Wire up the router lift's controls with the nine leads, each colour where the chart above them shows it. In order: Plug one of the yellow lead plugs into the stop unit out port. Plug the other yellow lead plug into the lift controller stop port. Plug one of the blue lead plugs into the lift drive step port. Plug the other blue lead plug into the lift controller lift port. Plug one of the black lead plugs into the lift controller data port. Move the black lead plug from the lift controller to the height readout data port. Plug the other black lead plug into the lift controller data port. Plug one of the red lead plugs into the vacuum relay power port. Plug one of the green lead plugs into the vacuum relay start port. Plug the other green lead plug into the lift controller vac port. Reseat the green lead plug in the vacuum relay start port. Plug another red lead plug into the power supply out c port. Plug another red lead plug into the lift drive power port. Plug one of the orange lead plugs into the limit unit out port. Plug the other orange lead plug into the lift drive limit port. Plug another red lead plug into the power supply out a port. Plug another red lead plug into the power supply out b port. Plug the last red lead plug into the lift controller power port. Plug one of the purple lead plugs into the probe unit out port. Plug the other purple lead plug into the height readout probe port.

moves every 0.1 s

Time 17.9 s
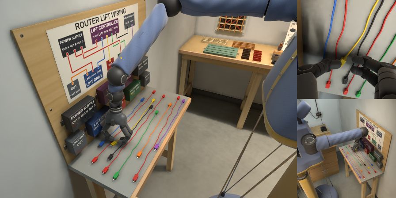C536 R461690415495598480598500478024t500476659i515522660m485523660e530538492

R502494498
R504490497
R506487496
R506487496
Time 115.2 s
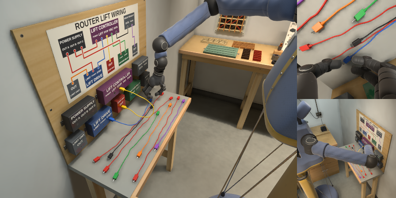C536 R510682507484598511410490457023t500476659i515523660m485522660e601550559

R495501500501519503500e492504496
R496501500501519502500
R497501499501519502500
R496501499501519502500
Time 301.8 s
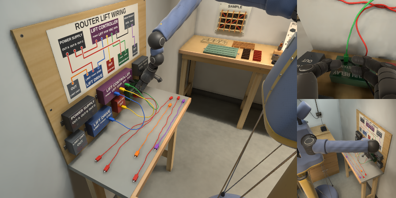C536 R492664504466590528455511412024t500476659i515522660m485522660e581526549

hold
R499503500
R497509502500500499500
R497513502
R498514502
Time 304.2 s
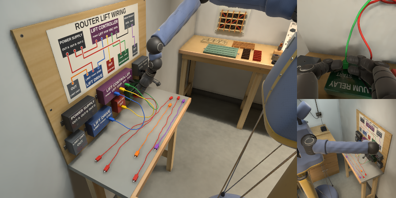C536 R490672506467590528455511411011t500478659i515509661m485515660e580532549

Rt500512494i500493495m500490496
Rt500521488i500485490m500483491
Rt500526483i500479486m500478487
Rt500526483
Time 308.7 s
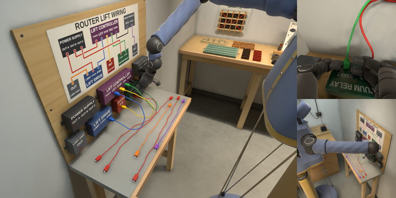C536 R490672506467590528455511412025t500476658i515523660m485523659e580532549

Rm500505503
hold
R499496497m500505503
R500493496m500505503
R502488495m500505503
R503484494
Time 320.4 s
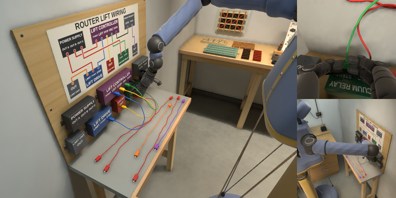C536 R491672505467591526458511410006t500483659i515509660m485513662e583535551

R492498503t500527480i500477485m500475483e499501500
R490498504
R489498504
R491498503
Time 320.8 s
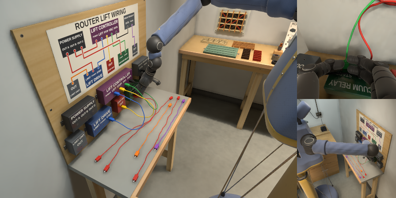C536 R490672506467591526458511410006t500483659i515509660m485514662e583535551

hold
R494498501
R497498500
R500498498
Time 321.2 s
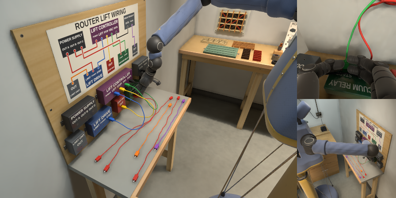C536 R490672506467591526458511410006t500483659i515509660m485513662e583536551

R501498497
R502498497
hold
hold
Rt500525483i500480487m500478486
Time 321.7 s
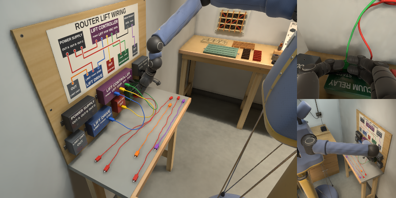C536 R490672506467590526458511410006t500483659i515509660m485513662e583536551

R501498497t500513491i500493494m500490492
Rt500499498i500508499m500504497
R501498498t500493499i500513499m500509498
Rt500492500i500514500m500510499
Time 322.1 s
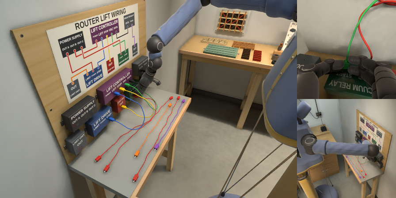C536 R490672506467591526458511410012t500481658i515515659m485516659e583536551

Rt500492501i500509501
Rt500497500i500503500m500503500
Rt500501500
Rt500501500
Rt500501500
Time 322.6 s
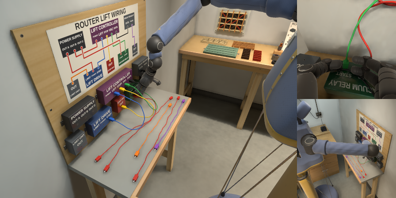C536 R490672505467591526458511410025t500476658i515523660m485523660e583536551

hold
Ri500499501
R500497498
R501494497
R505490495
R511485492
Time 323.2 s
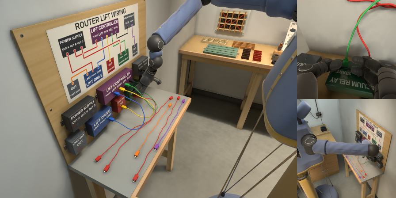C536 R491669504467591526458511410024t500476658i515522661m485523660e583535551

R518482489e507491504
R525483486e507490505
R526487485e507494505
R521491488e505497504
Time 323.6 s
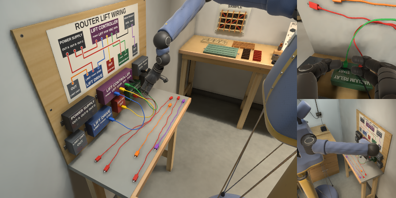C536 R501663499467590526458511410024t500476658i515522661m485523660e586531553

R512495492e503500502
R505498496e502501501
hold
hold
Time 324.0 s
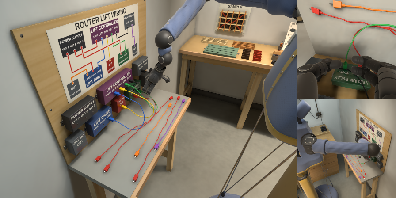C536 R503663498467591526458511410024t500476658i515522661m485523660e586530553

hold
hold
Rt500484510i500487504m500488504
Rt500470513i500484498m500485499
Rt500477514i500478487m500478487
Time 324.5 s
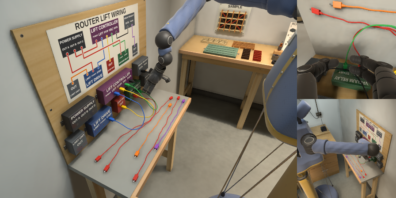C536 R503663498467591526458511410030t500462667i515513663m485515662e586530553

Rt500471508i500478485m500478485
Rt500465502i500480484m500480484
Rt500463498i500483482m500483482
Rt500467495i500484481m500485482
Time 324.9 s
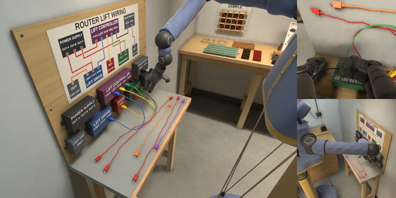C536 R503663498467591526458511410045t500421674i515488643m485490643e586530553

Rt500473493i500487481m500487481
Rt500476491i500491483m500489483
Rt500482491
Rt500490494
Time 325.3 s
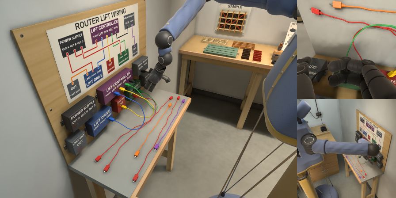C536 R503663498467591526458511410064t500389665i515476621m485476621e586530553

hold
R502498498
R509496495500497499500
R518495491499494499500
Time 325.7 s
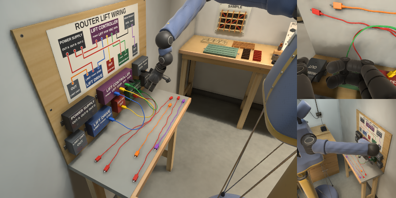C536 R504662498467591526459511409067t500386662i515475620m485475619e587530553

R531492485499490498500
R541489480499486497500e526494514
R543487472499484496500e521492511
R539488465498483495500e514494508
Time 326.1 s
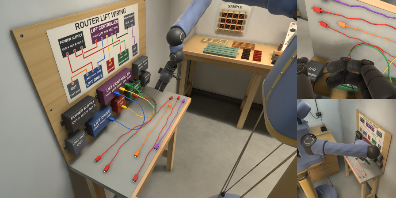C536 R519659490466592518477511403067t500385662i515475620m485475619e596527558

R531488458499483494500
R525490453499483494500
R515489449499483495500
R509490447500484495500e466494481
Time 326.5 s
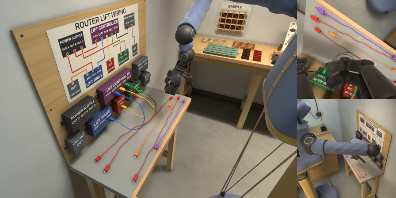C536 R530654471469595509502510401067t500385662i515475620m485475619e590526555

R502491445500485496500e458493475
R495492445500486496500e454494470
R491495446500487496500e455499468
R487495447501487496500e456499465
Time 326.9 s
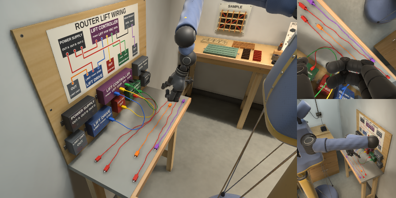C536 R529652449473596504523510403067t500385662i515475620m485475619e570522541

R484497447501488497500e458499463
R482499448501489497500e460501462
R480500449501489497500e463503461
R476501449500489497500e466503461
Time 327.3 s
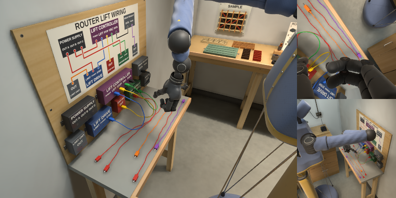C536 R521651427477597501540510409067t500385662i515475620m485475619e550522523

R475505451501489497500
R472503453501489498500
R472508453501489498500
R471509455501489498500e475510460
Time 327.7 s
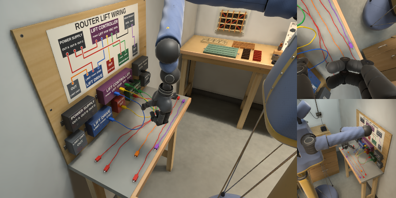C536 R510654407482598499555510417067t500385662i515475620m485475619e537525505

R470513457501489498500e477510460
R469516459501488498500e479513461
R468520462502487498500e481516461
R468524467502487499500
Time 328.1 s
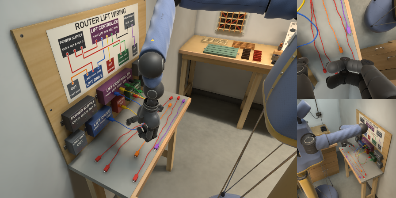C536 R496661390486599499569509428067t500385662i515475620m485475619e527529487

R468530472502487499500
R470536479503486498500
R474540487503486498500e491523469
R478542495503486499500e494523475
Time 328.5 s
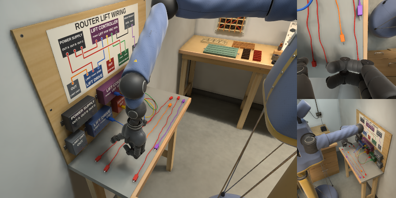C536 R484676380490600500582508444067t500385662i515475620m485475619e522538471

R485535500502489500500e497519484
R491524502501492500500e499514491
R497512502e500507497
hold
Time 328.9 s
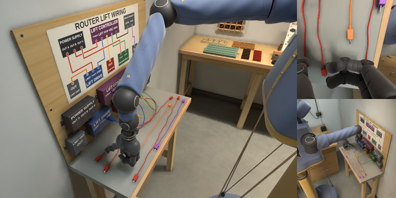C536 R479688381492600501589508455067t500385662i515475620m485475619e520544466

hold
hold
hold
hold
hold
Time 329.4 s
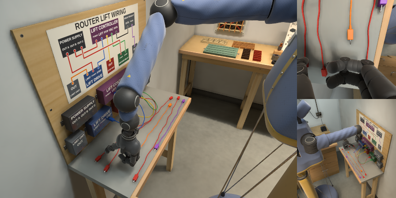C536 R479688381491600500589508454067t500385662i515475620m485475619e521544466

R495502503
R489506507
R485510510
R482511511501500501500
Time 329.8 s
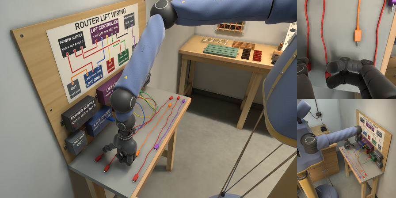C536 R474691384491600501589508454067t500385662i515475620m485475619e521546466

R484510509
R488508506
R493508504
R497508501
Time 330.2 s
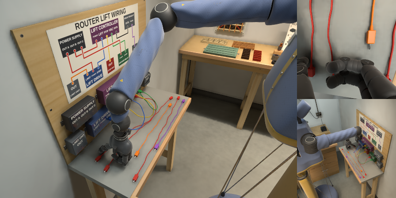C536 R469695387491600501589509454067t500385662i515475620m485475619e521548465

R503506498
R509502494
R517499490
R520497488t500501501
